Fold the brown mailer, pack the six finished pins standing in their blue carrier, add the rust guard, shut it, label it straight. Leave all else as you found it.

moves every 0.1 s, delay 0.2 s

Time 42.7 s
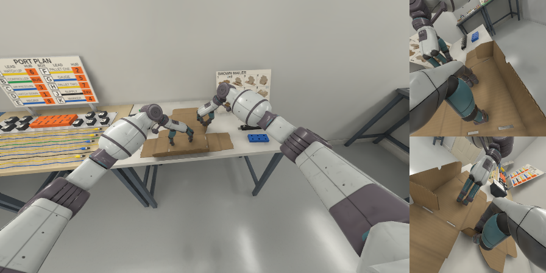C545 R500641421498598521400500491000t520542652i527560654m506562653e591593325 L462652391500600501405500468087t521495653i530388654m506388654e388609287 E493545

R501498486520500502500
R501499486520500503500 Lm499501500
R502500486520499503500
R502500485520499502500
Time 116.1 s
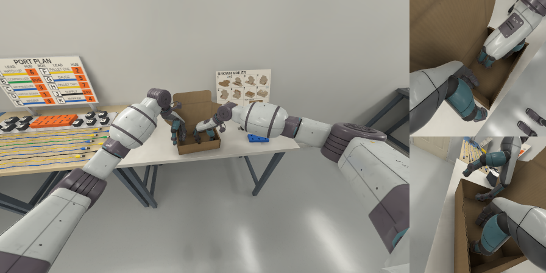C545 R498651393500600500405500530049t522524653i529593654m506594655e612579321 L462639381504583444474447420070t522487653i530398655m505394655e399608296 E493545

Rt499497501 Lm499509498
hold
Rt498495501i500498500
Rt498494501 Lt500498500i500502500m499506499
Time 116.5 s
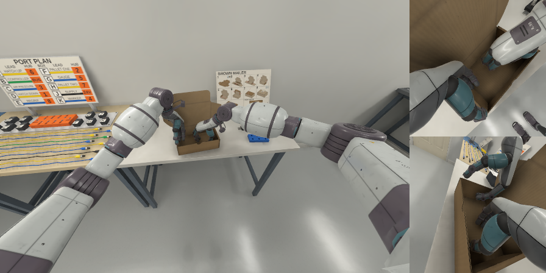C545 R498651393500600500405500530046t523526653i529593654m506593654e612579321 L462639382508581443487444418068t522487653i530398655m506399655e401608296 E493545

Rt498493501 L497501502499501500500t500497500m500502499
L496502502497503499500t500490500i500506500m500504499
Rt497492501i501499501 L496503502495504498500t501481498i500512499m500508499
L496504501495503498500t501478497i500514498m499510499
Rt497491500 L496507501499502499500t501482497i500512498m499511499
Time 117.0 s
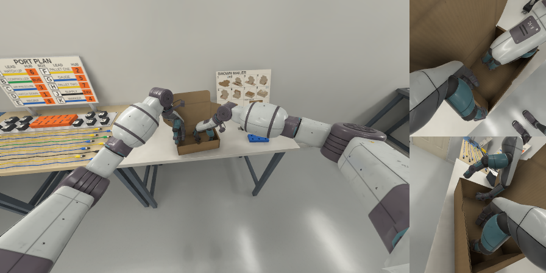C545 R498651393500600500405500530046t523526653i529593654m506593654e612579321 L462639382507580440484442420059t522480653i530402655m507399654e402608298 E493545

L495510501502500500500t500492499i500503500m499508499
Rt497492500i500499500 L493511501502494502500t499495500i500499501m499509499
L492512500500490503500t498499500i500495501m499506499
L492514500502492503500t497499500i500495501
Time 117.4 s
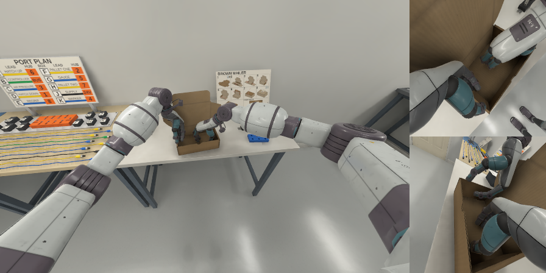C545 R498651394499600500405499530051t521522653i530593655m506593654e612580321 L461640383507579439481441422044t525473652i530415653m507403654e401608298 E493545

Ri500498499 L493516499505497502500t498499500
L493518498506499502500t498498500i500497500m498503500
Rt499496501 L493520498507499502500t498498500i500498500
L493520498i500498500
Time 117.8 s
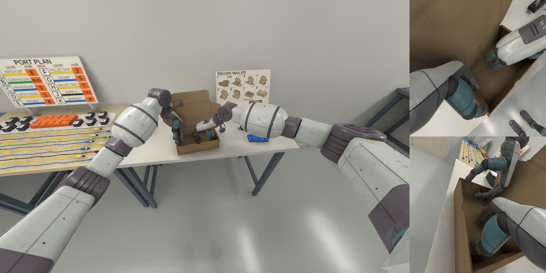C545 R498651394499600500405499530051t520522653i530594655m506593654e612580322 L460641384510580441487442419050t524478652i530409654m508406655e400609297 E493545

Rt500495501 Lt498495501
Ri500498500
Rt501495501i500497500 Lt498492500
R501510501 L494515498t498487500i500502500
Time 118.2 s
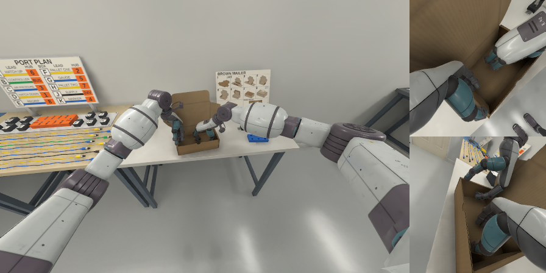C545 R498651394500600500405500530050t520523653i530593654m506593654e612579322 L460642384509582443487444418058t523486653i530407654m508408654e400609296 E493545

R501503501 L496509499502499501500t498486500m498501500
R501492500t501495501 L499501500501499501500
R501474499t502496500 L501492499501499501500
R501456499500499501500t501501500i500501500e509478501 L503481497501500500500
R502447497500498500500t500504499i500502500e508474503 L502467491i500501500e486483502
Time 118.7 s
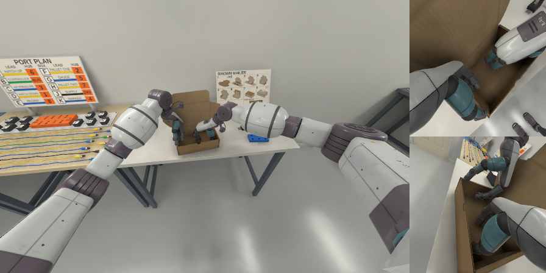C545 R499649392500600500405500530053t521519654i530591654m506593654e614577320 L461640382509581442488443419054t522482653i530409654m507407655e400609296 E493545

R505449495e509476501 L497460485t500503500i500497500m499498500e469469503
R518460497499501500500e516481495 L481467483t500507500i500495500m499496500e460469496
R525475501499502500500t500501500 L473481488e466479491
R518492502 L482494494m500498500e482491493
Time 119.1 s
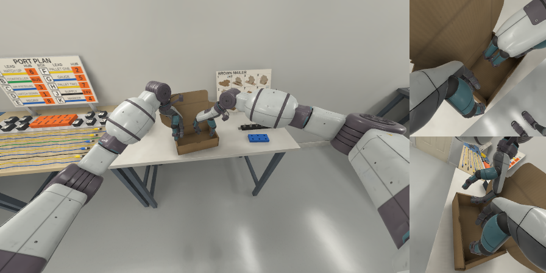C545 R500628391500600501404500528050t521522653i530593654m506593654e619568320 L461627379508582443488444418047t521475653i530408654m506407654e390599297 E493545

hold
R500503501
L500502501
hold
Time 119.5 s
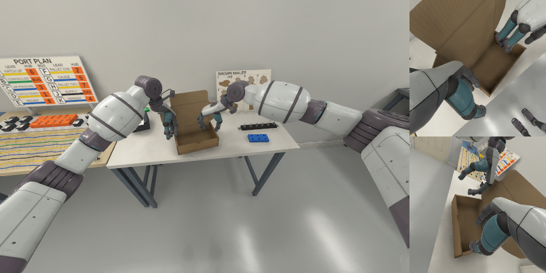C545 R506623392500600500405500530050t521523653i530593654m506593654e622566319 L455624376509582443487444418055t521480653i530404654m506405654e386597295 E493545

hold
R503497499500501500500 L496498497
R506496499 L493497496
R505496500 L494498497
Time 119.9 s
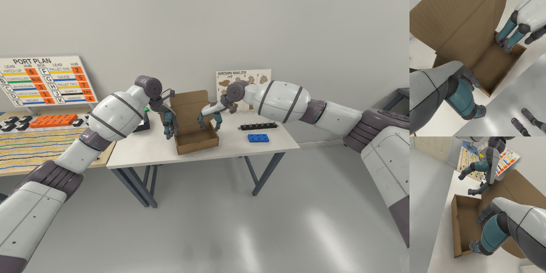C545 R506623392500600500405500530050t521523653i530593654m506593654e622566319 L454624376509582443487444418055t521480653i530404654m506404654e386597295 E493545

hold
hold
R500502500
hold
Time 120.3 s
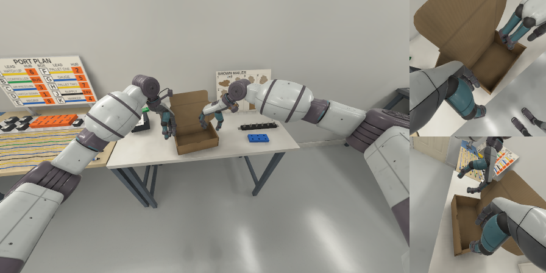C545 R508622391500600500405500531050t521523653i530593654m506593654e623565318 L453622375509582443487444418055t521480653i530404654m506404654e384597294 E493545

hold
R501501499 L499500499
R501501498 L499500499
L500500499
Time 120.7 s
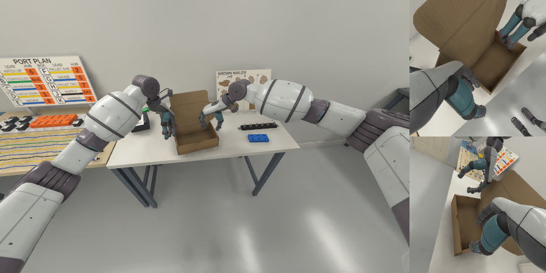C545 R508622391500600500405500531050t521523653i530593654m506593654e623565318 L453622375509582443487444418055t521480653i530404654m506404654e384597294 E493545

hold
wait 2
Rt500499500i500502501
Rt500492501i498511502m500490496
Rt500480502i495524502m501473476
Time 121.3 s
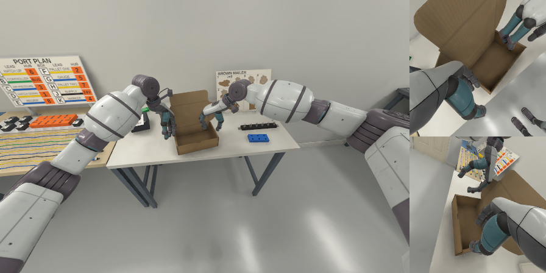C545 R508622391500600500405500531050t521523653i530593655m506593654e624566318 L453622375509582443487444418055t521480653i530404654m506404654e384597294 E493545

Rt500470499i493526499m502465453
Rt501476498i494522496m503476448
Rt500483497i497512496m502491468
Rm501499487
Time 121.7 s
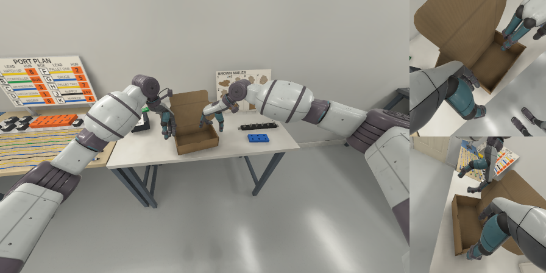C545 R508622391500600500405500531074t521494654i523621656m508556607e624566318 L453622375509582443487444418055t521480653i530404654m506404654e384597294 E493545

Rm500499496
hold
R511500502500503500500t500503501i499496501 L497500500504498501500t500503500i500497500m500497500
R532498506500507500500t500506502i499493501m500500499 L491498500510495503500
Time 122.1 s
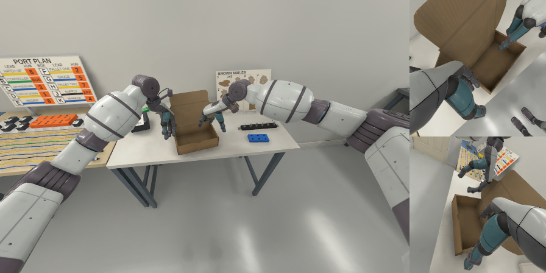C545 R508622391500600500405500531083t521486652i522626654m509554594e624566318 L453622375509582443487444418055t521480653i530404654m506404654e384597294 E493545

R550497509500511500500t500509501i499491500 L486496498515492504500
R556496509500512500500t500511500i500492499e531491475 L486495498517492505500
R556498508500511500500t500511499e530490475 L486496498518492505500
R555500507500510500500t500510500i500495499e528491474 L485497499517491505500
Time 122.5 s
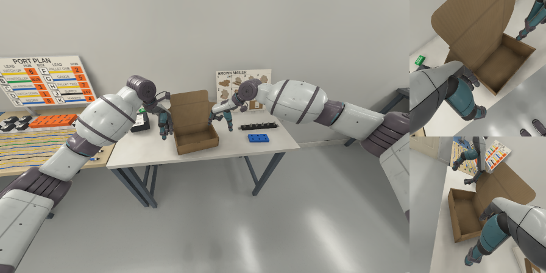C545 R525621394500600500410500543067t522497654i521614655m509554593e634564310 L448622375509591460498460408060t521482653i530402654m506402654e377598287 E493545

R555504505500509500500t500510500i500493500e526495474 L485498499517491505500
R554504503500506500500t500510500i500491500e525495473 L486497499517491505500
R555507499500504499500t500511500i500490500e523496473 L487499499517492505500
R555507498500504499500t500511500i500489500e522495473 L487499500517492505500
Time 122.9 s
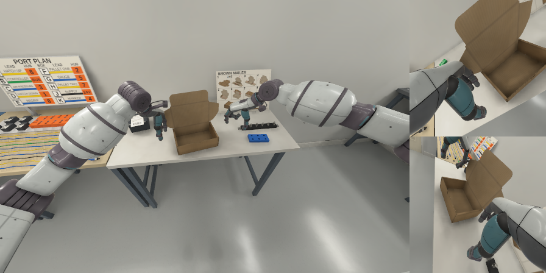C545 R548622396500600500416500554050t522510653i521605655m509554593e645561299 L442620376505599484512484402060t521482653i530402654m506401654e369599277 E493545

R555507498500504500500t500511500i501489500e520495473 L487499501517491505500
R555509498499504500500t500509500i501489500e518496474 L487501501516491505500
R555507498500504500500t500509500i501489500e517495475 L487500503516491505500
R555508497500504499500t500509500i501489500e516495476 L486501506515492505500
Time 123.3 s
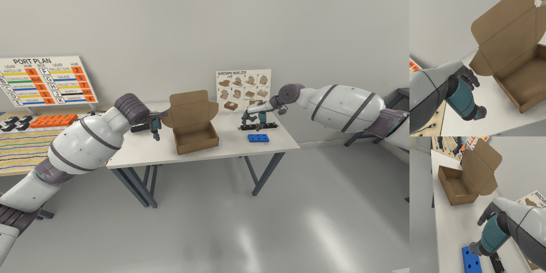C545 R570625396500600500419500558030t521523653i522591655m509554593e653559288 L436619378498600509525509403061t521482653i530402654m506401654e365602269 E493545

R555509497500504499500t500509500i500495500e514495478 L480501515510492504500
R555507498500504500500t500499500 L470499530503493501500
R555508499500504500500t500504499i501493499m500500499 L464501542497494499500
R555510498499504500500t500501500i500498500m500501500 L464503547495494498500e508490520
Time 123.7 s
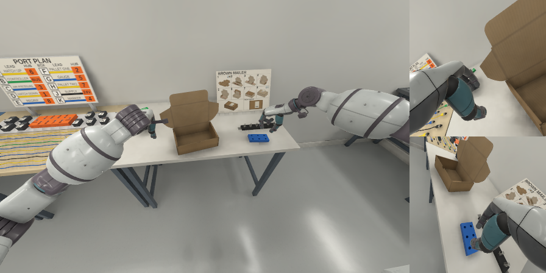C545 R593627395500600501422499563017t521531653i523583655m509554593e659557279 L427619384492597522534524409061t521483653i530402654m506401654e364603267 E493545

R555508499499504500500t500504500m500500501 L466502548495494498500e510489524
R555508498500504499500i500499500m500500501 L466501548496494498500e512489525
R544507497500503499500t501510498i502490497m500500497 L467502548496494498500e515490527
R522502499t500501500i500501500m500500499 L467500548497494498500e517488528
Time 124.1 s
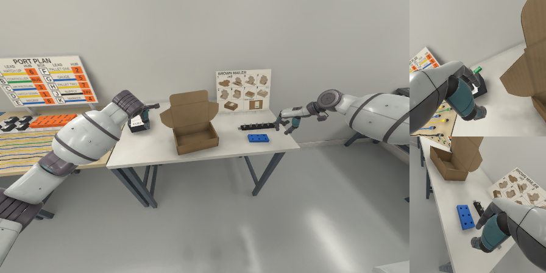C545 R613631394499600500425500566013t522533653i523580655m509554593e662556273 L414619401493599515542516411061t521483653i530401654m506401654e366599274 E493545

Rm500500501 L466501548496494498500e519486530
L466503549496494498500e521485531
Rm500500501 L465502549497494498500e524482534
L467501548497495498500e527478535
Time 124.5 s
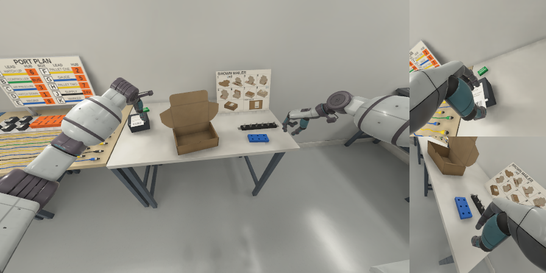C545 R621632394500600500426500568011t522536653i523580655m509554593e663555271 L398620422496600507550508414061t521483653i530401654m506401654e376592289 E493545

L468499546497495498500e530473536
L470501543497495499500
L474501538498495500500
L485501523
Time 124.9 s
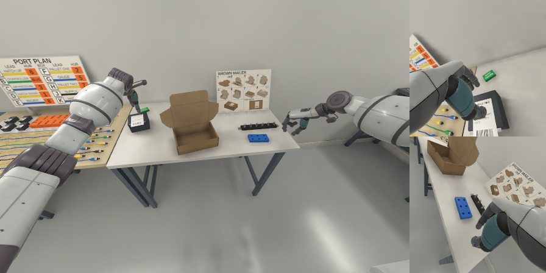C545 R621632394500600500427500568012t521535653i523580655m509554593e663555271 L385621441500600501557500418061t521483653i530401654m506401654e388582305 E493545

L495500508501499501500
hold
L500499499501500500500
hold
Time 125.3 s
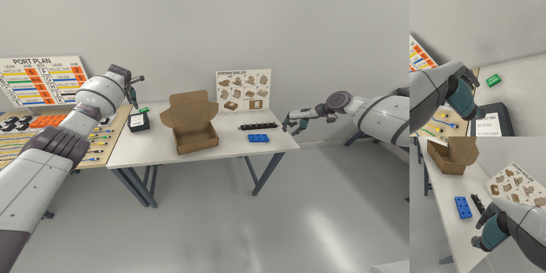C545 R621632394500600500426500568012t521535653i523580655m509554593e663555271 L381621446500600500559500419061t521483653i530401654m506401654e394577310 E493545

R501501500
hold
L501500501
R500499501
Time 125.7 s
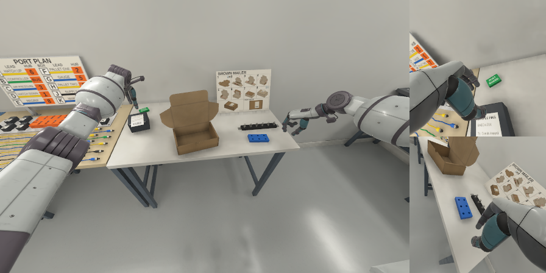C545 R621632394500600500426500568012t521535653i523580655m509554593e663555271 L381621446500600500559500419061t521483653i530401654m506401654e394577310 E493545

hold
hold
R500501500
B505500500
B518500500
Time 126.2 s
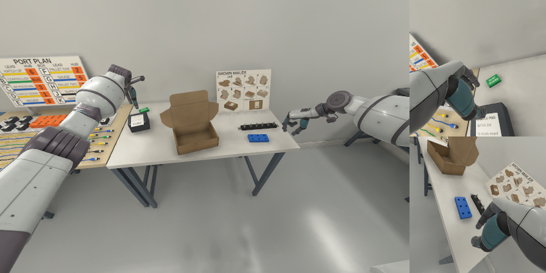C545 R621632394500600500427500568012t521535653i523580655m509554593e663555271 L381621446500600500559500419061t521483653i530401654m506401654e394577310 E493545

L500501502 B535500500
B548500500
R499506507 B554500500
B551500500
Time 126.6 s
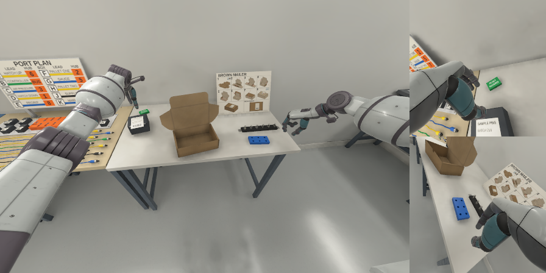C545 R621631395500600501427499568012t521535653i523580655m509554593e663556276 L381620448500600501559501419061t521483653i530401654m506401654e393577315 E493545

B541500500
B525500500
hold
hold
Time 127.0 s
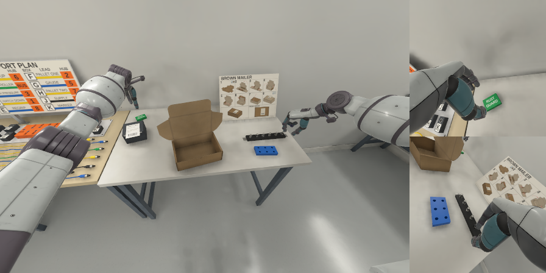C546 R621633393500600499426501568012t521535653i523580655m509554593e663555270 L381623446500600499559499419061t521483653i530401654m506401654e395576309 E493545

hold
hold
hold
hold
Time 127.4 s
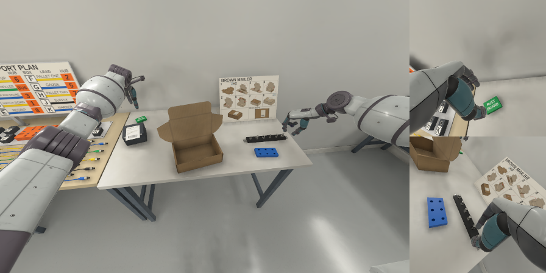C545 R621631394500600500427500568012t521535653i523580655m509554593e663555272 L381620447500600500559500419061t521483653i530401654m506401654e394577311 E493545

hold
hold
hold
hold
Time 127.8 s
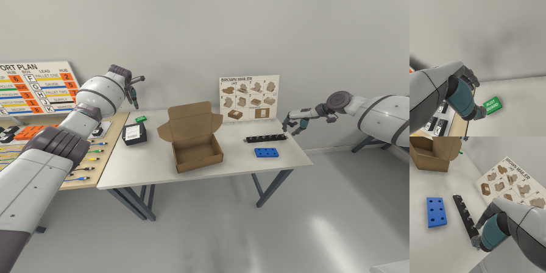C545 R621632394500600500426500568012t521535653i523580655m509554593e663555271 L381622446500600500559500419061t521483653i530401654m506401654e394577310 E493545

R503510517
R505520531
R503527530
R503527519
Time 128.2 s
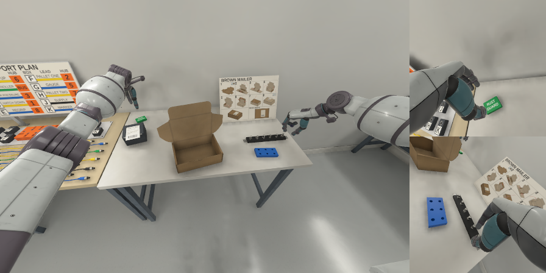C545 R622634398500600500427500568012t521535653i523580655m509554593e660559277 L381621447500600500559500419061t521483653i530401654m506401654e394577311 E493545

R501523508
R501518501
R500510499
R500504500 L500500500
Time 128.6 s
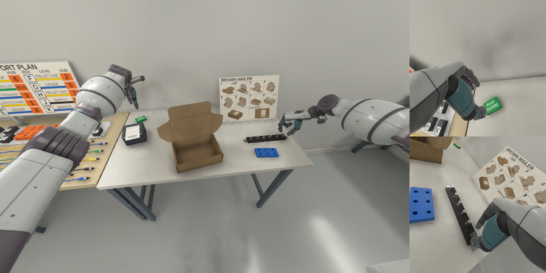C545 R623644405500600499426500568012t521535653i523580655m509554593e656564281 L381621447500600500559500419061t521483653i530401654m506401654e394577310 E493545

hold
Rt500502500i500499500
Rt500505500i500496500
hold
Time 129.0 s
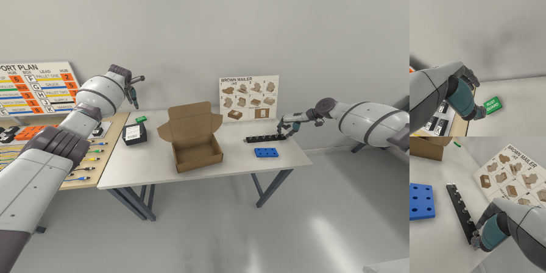C545 R623646405500600500427500568012t522535653i523580655m509554593e656564282 L381621447500600500559500419061t521483653i530401654m506401654e394577310 E493545

Rt500504500i501496500
Rt500504500i501496500
Ri501496500
Rt500504500i500496500
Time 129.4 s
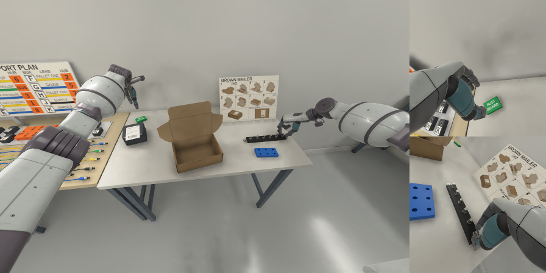C545 R623646405500600500427500568004t522540653i524576655m509554593e656564282 L381621447500600500559500419061t521483653i530401654m506401654e394577310 E493545

Rt500504500i500496500
Rt500501499i500498499
Rt500506498i501494498m500500497
Rt501511496i502489496m500499496
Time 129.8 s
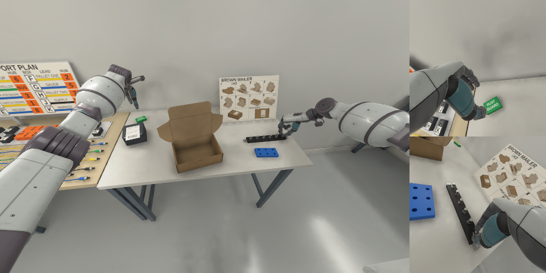C545 R623646405500600500427500568000t522543653i524573655m509554593e656564282 L381621447500600500559500419061t521483653i530401654m506401654e394577310 E493545

Rt501513496i502487496m500499496
R500498500m500500496
R500491500m500500496
R499482499m500500496
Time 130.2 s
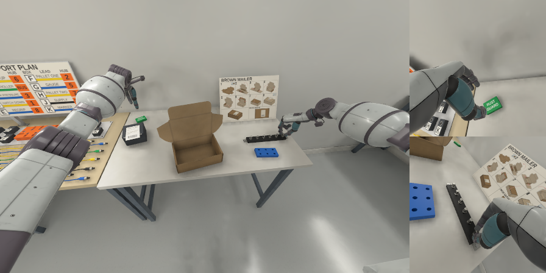C545 R623646405500600500426500568000t521544653i524571655m509554588e656564282 L381621447500600500559500419061t521483653i530401654m506401654e394577310 E493545

R493472496m500500496e506486494
R485468491e508483491
R470477482m500500496
R458492473
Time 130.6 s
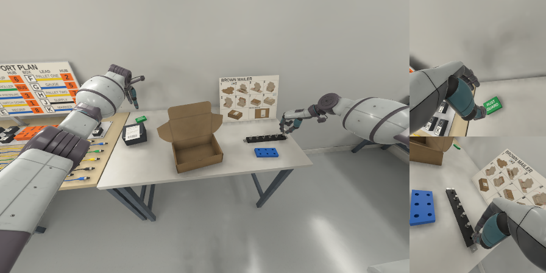C545 R620636403500600500427500568000t521544653i524571655m509554583e658560279 L381621447500600500559500419061t521483653i530401654m506401654e394576310 E493545

R450500469
R450500470t503512497m500501498
R450500470500500501500
R451500469
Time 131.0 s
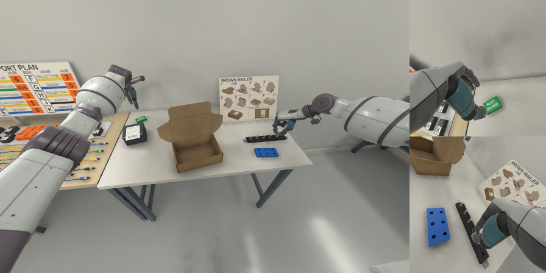C545 R604634393501600500427501568000t521544653i524571655m509554580e661557274 L381622447500600500559500419061t521483653i530401654m506401654e394577310 E493545

R451500469e503495495
R454503471
R468513481
R483523490
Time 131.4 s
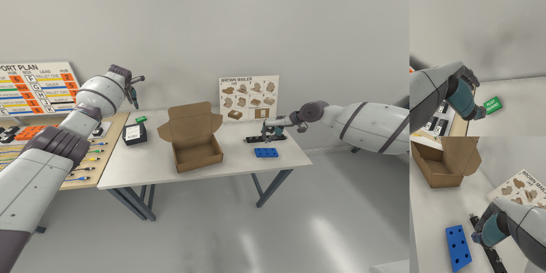C545 R582634379501600501427500568000t521544653i524571655m509555579e663555271 L381621447500600500559500419061t521483653i530401654m506401654e394577310 E493545

R495520497
hold
hold
hold
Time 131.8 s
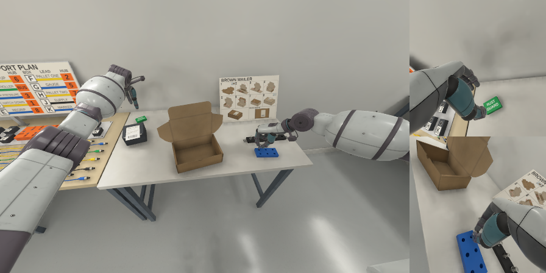C545 R577641376501600500427500568000t521544653i524571655m509555579e663558272 L381621447500600500559500419061t521483653i530401654m506401654e394577310 E493545

hold
hold
R499500500
R499499500
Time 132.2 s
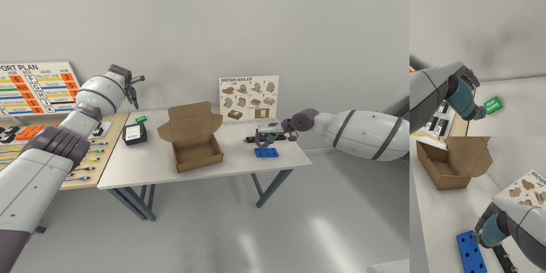C545 R578641376500600500427500568000t521544653i524571655m509555579e663558272 L381621447500600500559500419061t521483653i530401654m506401654e394577310 E493545

hold
hold
hold
hold
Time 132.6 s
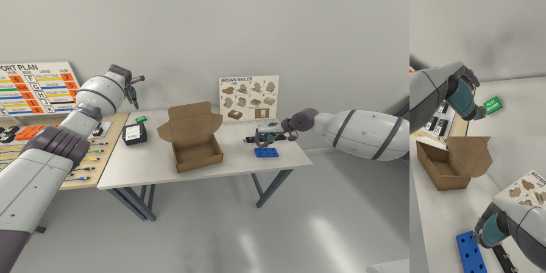C545 R577641376500600500427500568000t521544653i524571655m509555579e663558272 L381621447500600500559500419061t521483653i530401654m506401654e394577310 E493545

R500501499
R501502499t504512496m500501499
R501503499
R501503500
R500503500
R500503500
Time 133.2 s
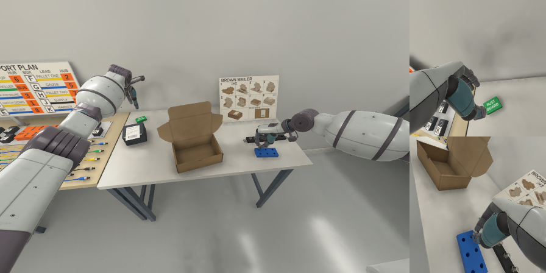C545 R577641376500600500427500568000t522545653i524571655m509556578e663558272 L381621447500600500559500419061t521483653i530401654m506401654e394577310 E493545

R500503500
R500503500
R500504500
R500505500
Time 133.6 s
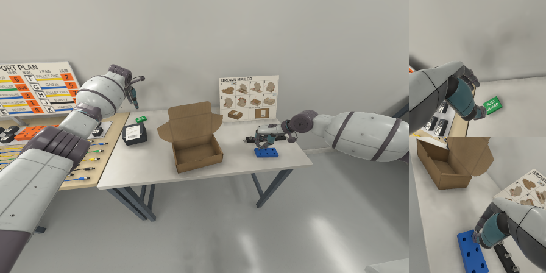C545 R578643376500600500427500568000t522545653i524571655m509556578e662558272 L381621447500600500559500419061t521483653i530401654m506401654e394577310 E493545

R500505500
R500504500
R500503500
hold
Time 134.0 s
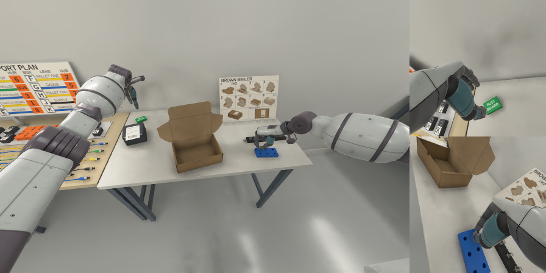C545 R577645376500600500427500568000t522545653i524571655m509556578e662559272 L381621447500600500559500419061t521483653i530401654m506401654e394577310 E493545

hold
hold
Rt501506498i501494498
Rt500499500i500499500
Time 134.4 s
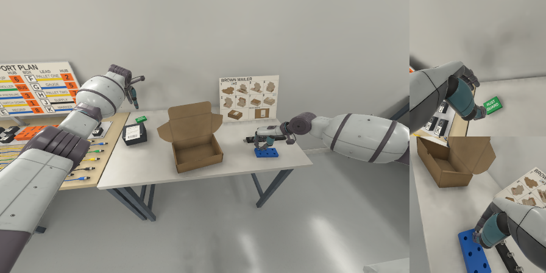C545 R577645376500600500427500568000t522544653i524571655m509556578e662559272 L381621447500600500559500419061t521483653i530401654m506401654e394577310 E493545

Ri500501500
hold
Rt501500500i500501500
Rt501499500i500501500
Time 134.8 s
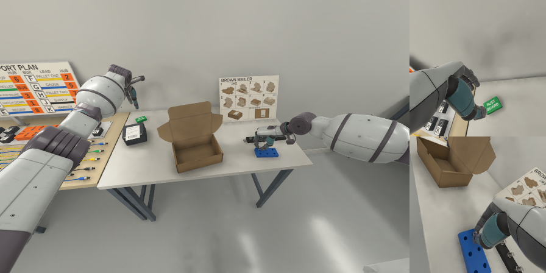C545 R577645376500600500427500568002t521542653i524573655m509556578e662559272 L381621447500600500559500419061t521483653i530401654m506401654e394577310 E493545

Rt500495500i499505500m500500501
Rt500494500i499506500m500500502
Rt500496500m500498509
Rt500499500m500496508
